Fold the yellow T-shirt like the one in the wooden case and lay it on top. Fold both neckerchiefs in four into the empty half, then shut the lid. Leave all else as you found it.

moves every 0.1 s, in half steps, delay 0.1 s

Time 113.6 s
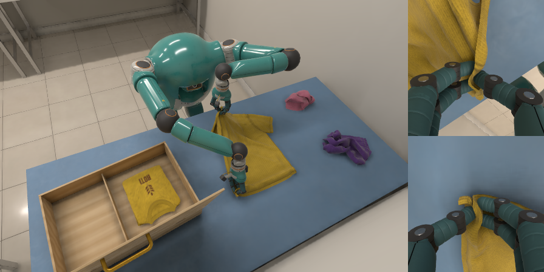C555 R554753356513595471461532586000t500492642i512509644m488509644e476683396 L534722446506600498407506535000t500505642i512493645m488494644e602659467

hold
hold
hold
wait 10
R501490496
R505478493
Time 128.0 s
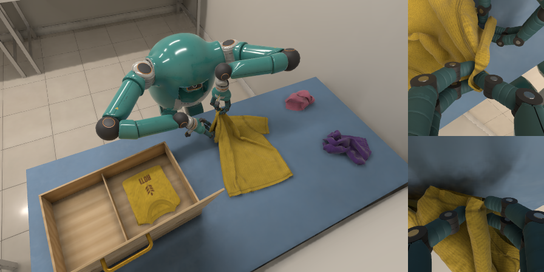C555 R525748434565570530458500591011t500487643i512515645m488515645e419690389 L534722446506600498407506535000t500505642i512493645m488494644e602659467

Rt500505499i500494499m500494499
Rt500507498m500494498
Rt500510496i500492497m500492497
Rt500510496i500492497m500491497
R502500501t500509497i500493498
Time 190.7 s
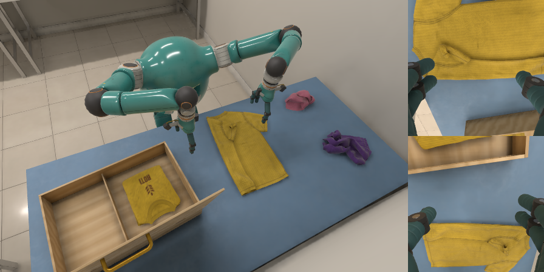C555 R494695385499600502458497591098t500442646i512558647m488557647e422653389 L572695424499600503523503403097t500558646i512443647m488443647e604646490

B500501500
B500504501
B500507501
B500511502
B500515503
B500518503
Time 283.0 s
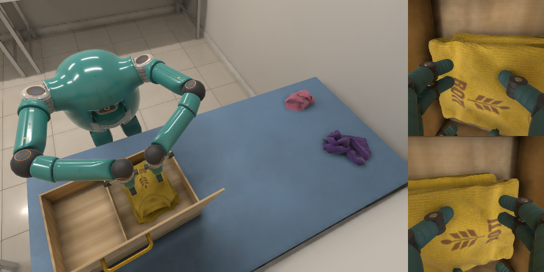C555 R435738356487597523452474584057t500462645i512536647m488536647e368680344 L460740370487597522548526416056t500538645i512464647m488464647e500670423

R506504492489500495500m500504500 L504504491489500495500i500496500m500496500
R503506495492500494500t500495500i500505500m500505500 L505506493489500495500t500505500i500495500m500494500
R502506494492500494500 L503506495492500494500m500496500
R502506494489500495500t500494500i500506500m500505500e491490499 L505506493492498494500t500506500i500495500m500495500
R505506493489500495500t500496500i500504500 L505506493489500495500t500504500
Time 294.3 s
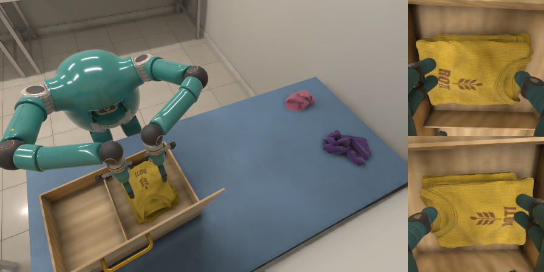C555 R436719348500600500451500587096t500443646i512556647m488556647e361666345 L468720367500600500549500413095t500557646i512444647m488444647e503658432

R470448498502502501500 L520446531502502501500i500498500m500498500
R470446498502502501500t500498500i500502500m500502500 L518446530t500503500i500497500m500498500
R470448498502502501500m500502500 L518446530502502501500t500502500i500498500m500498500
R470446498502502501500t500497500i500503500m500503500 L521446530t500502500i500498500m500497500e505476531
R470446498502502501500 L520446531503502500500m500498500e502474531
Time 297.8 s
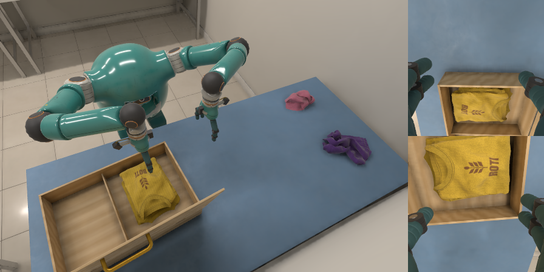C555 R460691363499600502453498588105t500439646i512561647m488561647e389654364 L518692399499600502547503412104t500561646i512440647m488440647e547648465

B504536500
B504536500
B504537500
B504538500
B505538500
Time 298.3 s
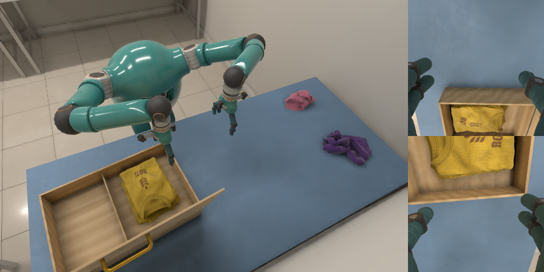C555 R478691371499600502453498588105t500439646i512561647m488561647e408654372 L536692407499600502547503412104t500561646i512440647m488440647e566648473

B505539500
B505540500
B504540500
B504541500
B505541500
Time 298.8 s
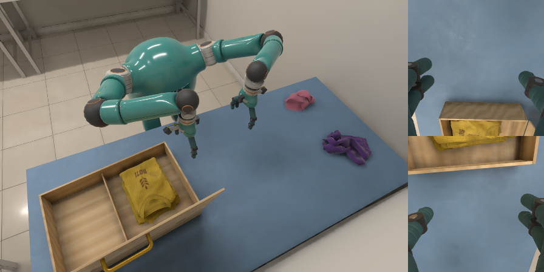C555 R499691380499600502453498588105t500439646i512561647m488561647e428654381 L557692415499600502547503412104t500561646i512440647m488440647e586648481

B505541500
B505540500
B505540500
B505541500
B504541500
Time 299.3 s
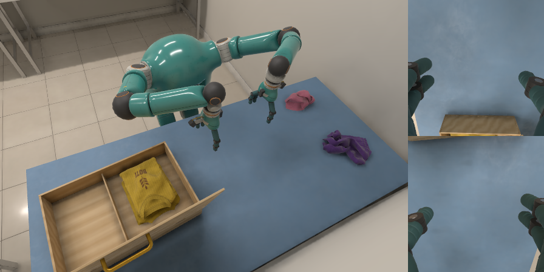C555 R519691388499600502453498588105t500439646i512561647m488561647e449654389 L577692424499600502547503412104t500561646i512440647m488440647e607648490

B504540500
B505539500
B505539500
B505539500
B504538500
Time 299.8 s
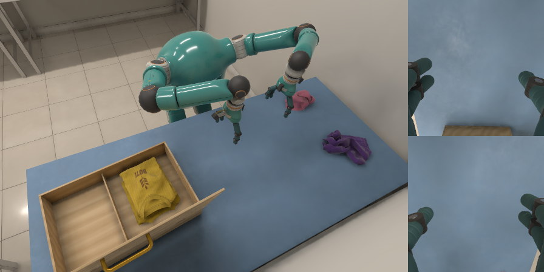C555 R540691397499600502453497588105t500439646i512561647m488561647e469654398 L597692432499600502547503412104t500561646i512440647m488440647e627648498

B504537501
B504536501
B504535500
B504535499
B504534500
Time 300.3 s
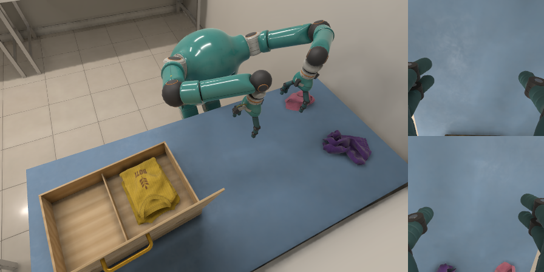C555 R558691405499600502453498588105t500439646i512561647m488561647e487654405 L616692440499600502547503412104t500561646i512440647m488440647e645648506

B504532500
B504531500
B504530500
B503528500
B503527500
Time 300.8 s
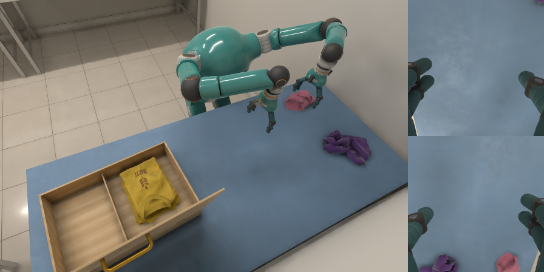C555 R574691411499600502453497588105t500439646i512561647m488561647e503654412 L631692446498600502547503412104t500561646i512440647m488440647e661648513

B503526500
B503524500
B503522500
B502521500
B502519500
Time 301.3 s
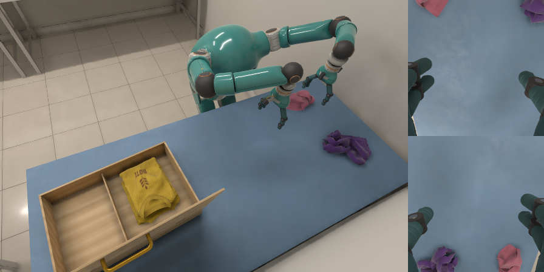C555 R585691416499600502453497588105t500439646i512561647m488561647e515654417 L643692451499600502547503412104t500561646i512440647m488440647e673648518

B502517500
B502516500
B502514500
B501512500
B501510500
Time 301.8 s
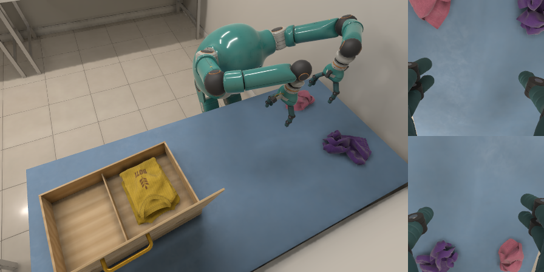C555 R593691419499600502453497588105t500439646i512561647m488561647e522654420 L651692455498600502547503412104t500561646i512440647m488440647e680648521

B501508500
B501507500
B500505500
hold
hold
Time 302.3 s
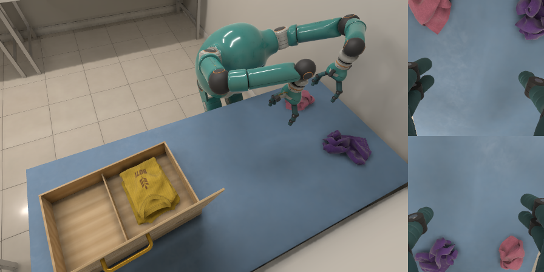C555 R596691421499600502453497588105t500439646i512561647m488561647e525654422 L654692456498600502547503412104t500561646i512440647m488440647e683648522

hold
hold
hold
hold
hold
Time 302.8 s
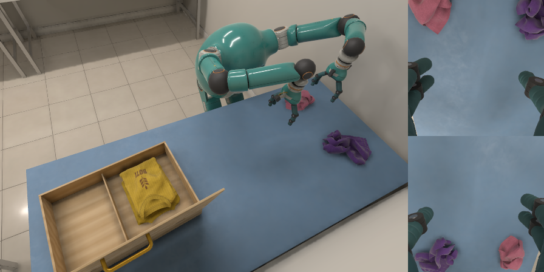C555 R596691421499600502453498588105t500439646i512561647m488561647e525654422 L654692456499600502547503412104t500561646i512440647m488440647e683648522

hold
B499497500
B495491500
B491483500
B487476500
B484471501
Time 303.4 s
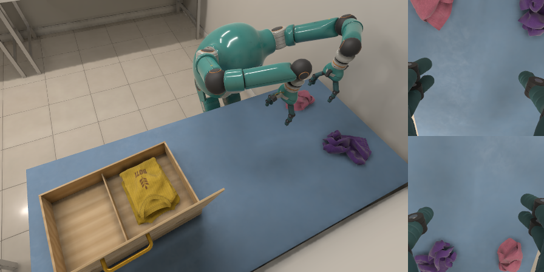C555 R589691421499600502453497588105t500439646i512561647m488561647e518654421 L647693456498600502547503412104t500561646i512440647m488440647e676648522

B483469501
B483469500
B485471500
B487476500
B490482500
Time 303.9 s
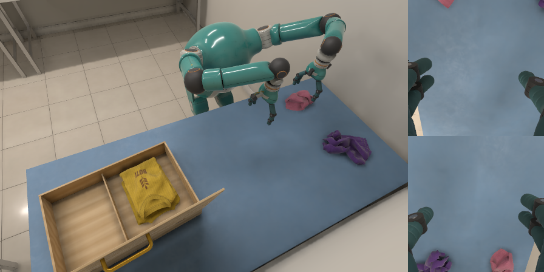C555 R570691420499600502453498588105t500439646i512561647m488561647e500654421 L628692456499600502547503412104t500561646i512440647m488440647e658648522

B494489500
hold
hold
hold
hold
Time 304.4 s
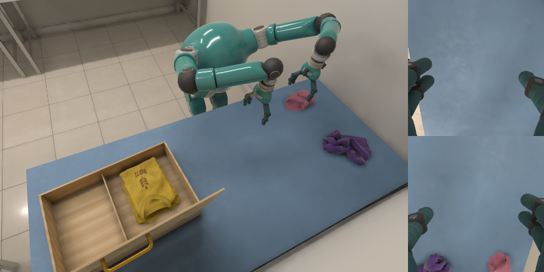C555 R568691420499600502453497588105t500439646i512561647m488561647e497654421 L626693455499600502547503412104t500561646i512440647m488440647e655648522

hold
hold
hold
L505514511500512500500t500498500i500501500m500501500
L509528521500524500500t500494500i500502500m500502500
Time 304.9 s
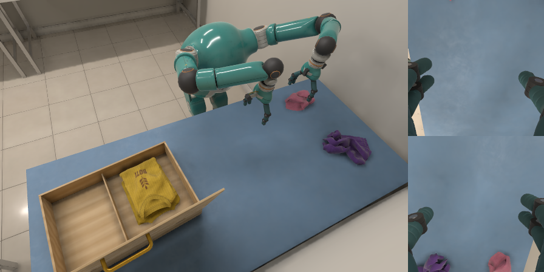C555 R568691420499600502453498588105t500439646i512561647m488561647e497654421 L626693456499600502544503410104t500561646i512440647m488440647e655648523

L513536527500530500500t500484501i500511501m500511501
L514536525500530500500t500496500i500504500m500504500
L513534524501530498500i500503499m500503499
L513534524501528498500t500504499i500502499m500502499
L511534525500528500500t500500499i500504499m500504499
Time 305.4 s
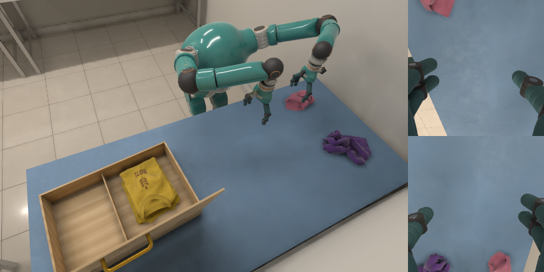C555 R567691420499600502453498588105t500439646i512561647m488561647e497654421 L629703463500600503518503402091t500555646i512447647m488447647e660653529

L511534525500528500500t500497500i500505500m500505500
L511534525500528500500t500495500i500504500m500504500
L513534524500530500500i500506500m500505500
L513534524501530498500t500497500i500504500m500504500
L511534525501528498500t500498500i500505500m500505500
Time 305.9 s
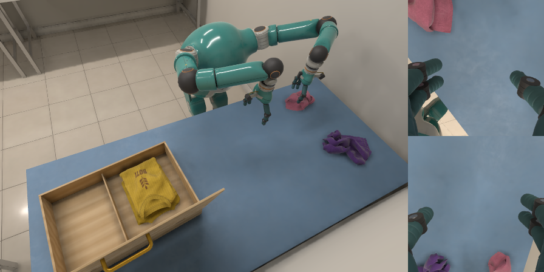C555 R568691420499600502453498588105t500439646i512561647m488561647e497654421 L632712470501600503490503401079t500550646i512454646m488453646e664658535

L511534525502528501500t500497500i500504500m500504500e509508526
L513534524500530500500t500493500i500505500m500505500
L513534524501530498500t500496500i500504500m500504500
L511536525501528498500t500493500i500505500m500505500
L511534525500528500500t500496500i500504500m500505500
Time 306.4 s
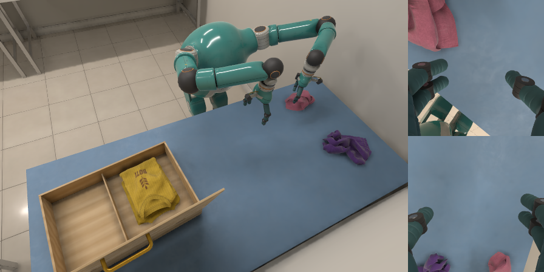C555 R568691420499600502453497588105t500439646i512561647m488561647e497654421 L635722477502600504463504407067t500544646i512460646m488460646e667661542

L511534525500528500500t500495500i500505500m500505500
L514534525500528500500t500495500i500504500m500504500
L513534524500528500500t500495500i500505500m500505500
L513534524501530498500t500495500i500505500m500505500
L511534525501530498500t500495500i500505500m500505500
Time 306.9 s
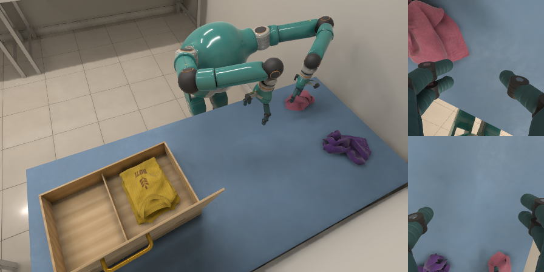C555 R568691420499600502453498588105t500439646i512561647m488561647e497654421 L639731484503600503439504421052t500536646i512466646m488466646e669665549

L511534525500528500500t500495500i500505500m500504500
L513534527500528500500t500495500i500505500m500505500
L513534527501528498500t500495500i500504500m500505500
L511532523501526498500t500492498i500505499m500505499
L505520513500518500500t500484495i500511497m500511497
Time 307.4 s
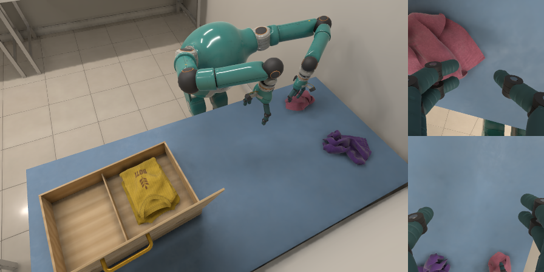C555 R568691420499600502453498588105t500439646i512561647m488561647e497654421 L642740491504600503421505439038t500528645i512473646m488473646e669668556

Lt500497500i500502500m500502500
Lt500504502i500498501m500498501
hold
L500502500i500497501m500497501
L500518500
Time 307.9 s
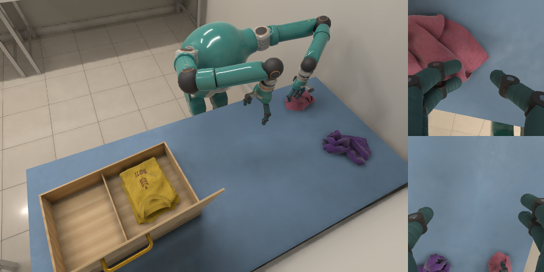C555 R568691420499600502453498588105t500439646i512561647m488561647e497654421 L642741491504600502419505442035t500527646i512474646m488474646e669668557

L498536499501500498500
L498542496
L498542496501500498500e503508482
L495542497e503508482
L497540498501500498500e502512480
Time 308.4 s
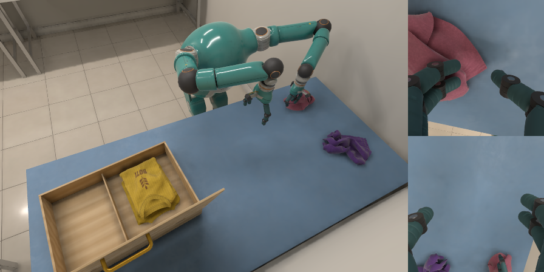C555 R568691420499600502453497588105t500439646i512561647m488561647e497654421 L641752491505600503419506442036t500527646i512474647m488474647e670671553

L498530499e502508487
L500518500
L500512500
L500512500
L500512500
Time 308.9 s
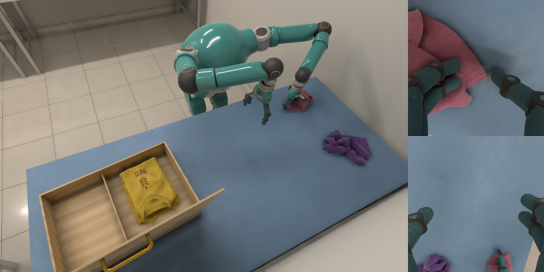C555 R567691420499600502453498588105t500439646i512561647m488561647e497654421 L641757490506600504419507442036t500527645i512474647m488474647e670673550

L500512500t500501500
L502512501
Lt500503501
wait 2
L502508501t500504501
L502506501
hold
Lt500504502
hold
Lt500504502
L502504501
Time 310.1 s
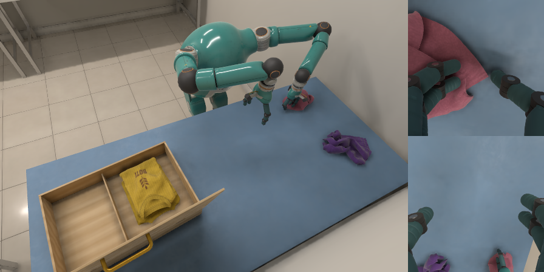C555 R567691420499600502453498588105t500439646i512561647m488561647e497654421 L641757490505600503419506442035t500526645i512474647m488474647e671673550

L502494501t500505501
L500482500t500505501
L500472500t500501500
L498472499500502500500t500498499
L498482496500512500500t500497499
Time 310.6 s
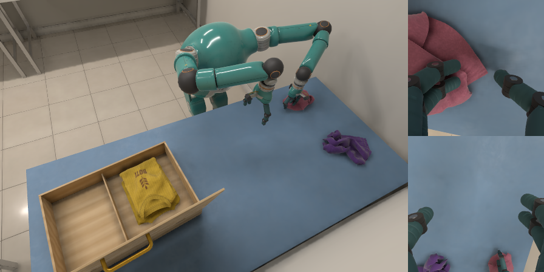C555 R567691420499600502453498588105t500439646i512561647m488561647e497654421 L641752490506600504418507443039t500530646i512474647m488473647e670672552

L495494494500524500500
L493500490500532500500
L493500490500534500500
L491500491500532500500
L493502493499530502500
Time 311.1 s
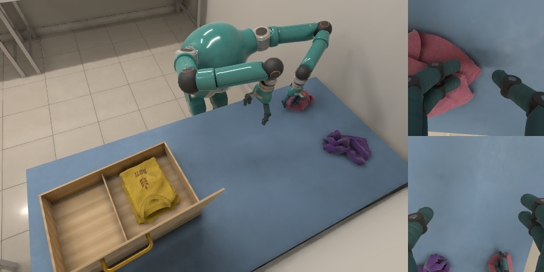C555 R568691420499600502453498588105t500439646i512561647m488561647e497654421 L639751488506600502406507467037t500528646i512474647m488473647e670672550

L496510495499520502500
L502518501
L503522502
L503522502
L502516501
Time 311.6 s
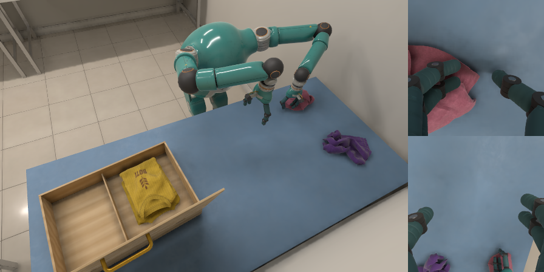C555 R568691420499600502453498588105t500439646i512561647m488561647e497654421 L639756488506600501403506475037t500528646i512474647m488473647e671674549

L500510500
L500510500e499498494
L500510500
hold
hold
